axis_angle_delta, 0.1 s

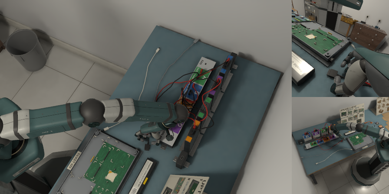R 505 -251 17, -34 -24 -91, -58 81 0, 19, tips 17 23 107, 17 71 108, 6 44 74. Base. Camera 298 -690 1431, 21 40 -89, 80 -60 -7

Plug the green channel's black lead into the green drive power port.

position: -0.8 -0.6 -2.1; rotation: 0.48 -0.66 -0.58 0.9; gripper: 1.9; thumb: 0.0 0.0 0.0; index: 0.0 0.0 0.0; middle: -0.1 0.0 0.0
base: 0.0 0.0 0.0
